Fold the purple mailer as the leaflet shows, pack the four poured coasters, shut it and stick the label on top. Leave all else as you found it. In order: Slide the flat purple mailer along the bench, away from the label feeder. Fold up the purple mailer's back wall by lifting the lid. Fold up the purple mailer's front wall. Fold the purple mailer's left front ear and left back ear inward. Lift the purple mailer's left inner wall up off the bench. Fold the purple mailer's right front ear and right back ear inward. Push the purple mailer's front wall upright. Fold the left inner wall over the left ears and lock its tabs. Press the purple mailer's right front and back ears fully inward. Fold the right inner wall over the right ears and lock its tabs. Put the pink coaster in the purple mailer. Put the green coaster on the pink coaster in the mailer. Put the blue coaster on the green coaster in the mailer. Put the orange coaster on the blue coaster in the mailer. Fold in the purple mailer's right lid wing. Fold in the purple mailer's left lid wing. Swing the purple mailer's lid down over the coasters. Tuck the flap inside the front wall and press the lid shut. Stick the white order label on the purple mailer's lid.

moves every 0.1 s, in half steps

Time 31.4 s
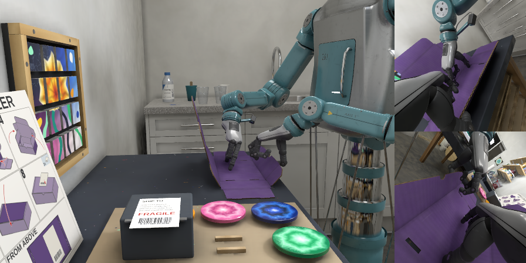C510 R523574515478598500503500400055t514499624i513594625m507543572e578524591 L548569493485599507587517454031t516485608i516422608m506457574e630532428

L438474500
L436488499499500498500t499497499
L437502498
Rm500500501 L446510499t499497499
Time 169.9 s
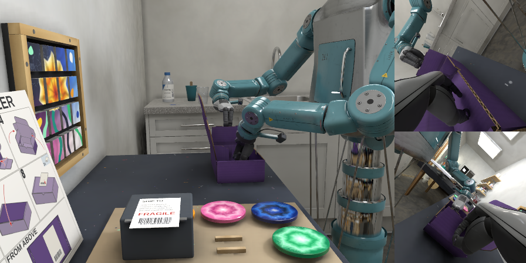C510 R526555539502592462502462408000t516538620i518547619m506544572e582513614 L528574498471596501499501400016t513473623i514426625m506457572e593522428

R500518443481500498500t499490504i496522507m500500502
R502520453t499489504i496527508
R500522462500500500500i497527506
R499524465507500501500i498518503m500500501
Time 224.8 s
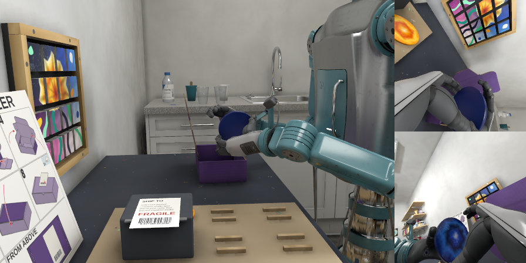C510 R523536468502516401417444489096t515475616i521619616m504619618e608553542 L522538463495483598583445494089t515512623i521408626m504408625e612553394

R501504473
R501502484
hold
hold
hold
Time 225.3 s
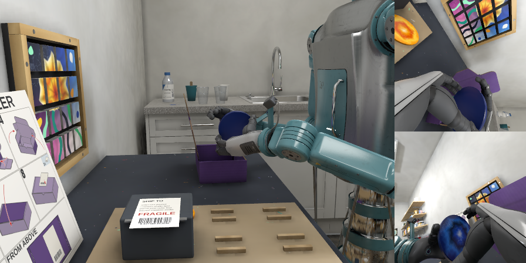C510 R523536466502516401418444490096t515475616i521619616m504619618e607554541 L522538463495483598583445494089t515512623i521408626m504408625e612553394

hold
Rt500501501i500497502m500497502
Rt500508505i500492506m500491506
Rt500512507i500488508m500487507
Ri500486507m500487505
Rt500508503i500484504m500487502
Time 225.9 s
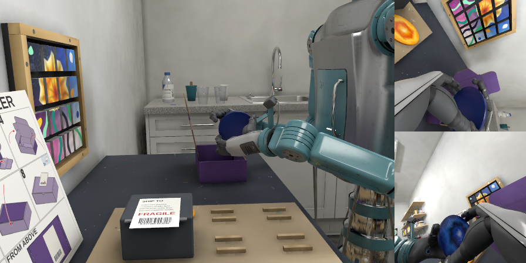C510 R523536466502516401418444490096t515485622i521607624m504607625e607554541 L522538463495483598583445494089t515512623i521408626m504408625e612553394

Rt500510503i500487502m500489501
Rt500511501i500498500m500488500
R500500500t500501500i500505500m500488500 L500498500
Rt500501500i500495501m500499500
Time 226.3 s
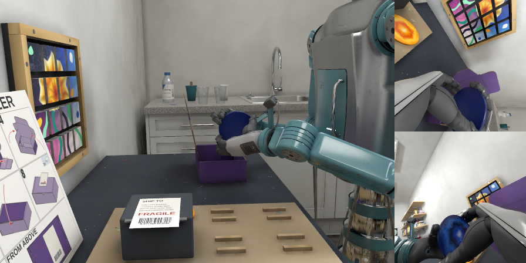C510 R523536466502516401418444489093t515491623i521601625m504597625e607554541 L522538463495483598583445494089t515512623i521408626m504408625e612553394

Rt500511503i500486502m500496500
Rt500524504i499480502m500494500
Rt501527503m500492500
Rt501530504i499479500m500488500
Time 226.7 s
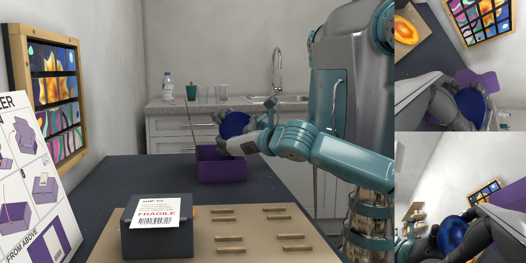C510 R523536466502516401418444489090t515492624i521597626m504596625e607554541 L522538463495483598583445494089t514512623i521408626m504408625e612553394

hold
Lt502470505m500513500
Rt500528504
hold
hold
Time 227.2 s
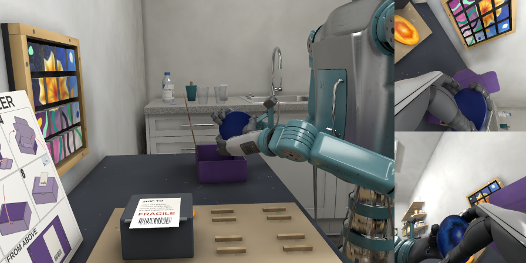C510 R523536466502516401418444489089t515491624i521596625m504594626e607554541 L522538463495483598583445494089t514513623i521409626m503409625e612553393

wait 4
Lt501485504i500509500m501506500
Lt500501500i500501500m500501500
Li500499500m500499500
Lt500501500i500498500m500498500
Lt501501499i500498500m500498500
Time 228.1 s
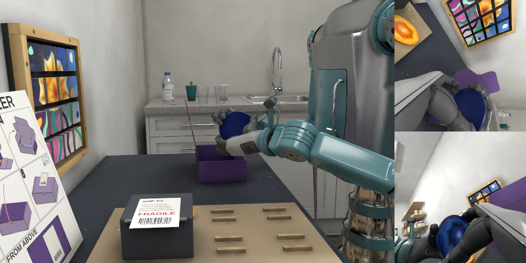C510 R523536466502516401418444489089t514490624i521596625m504593626e607554541 L522538463495483598583445494094t514515622i521406626m503406626e612553394

L501500502t501502499i500498500m500498500
Rm501492499 Lt501507496i500488499m500487500
Lt500510494i500481494m501480495
Lt500514491i500480490m501481492
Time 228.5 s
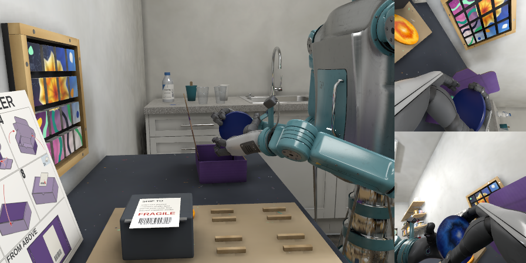C510 R523537466502516401418444490089t514490624i521595625m504592625e607554541 L522538464495483598583445494096t515523617i521392623m504390623e612553394

Lt499514489i500483489m501484490
Lt500510491m500486490
Li500490492
Lt501501499i500495496
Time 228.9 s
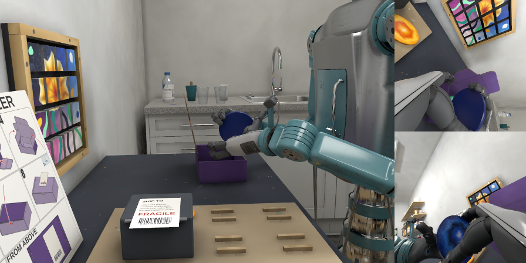C510 R523536466502516401418444490089t514490624i521595625m504592625e607554541 L522538464495483598583445494096t515535607i521376612m504375612e612553394

Lt500498502
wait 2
Lt500499501
hold
L501502484
L503504459
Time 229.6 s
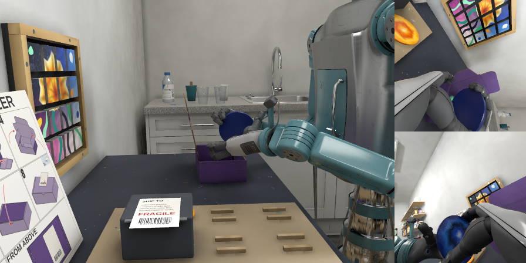C510 R523536466502516401418444490089t514490624i521595625m504592625e607554541 L522538463495483598583445494096t515533610i521374611m504374612e613553393

Rt502529504m500493500 L499504441495502503500
L494502436487506506500
R497500508507496501500 L490498445479512512500
R494502520520492506500 L484496461473514517500
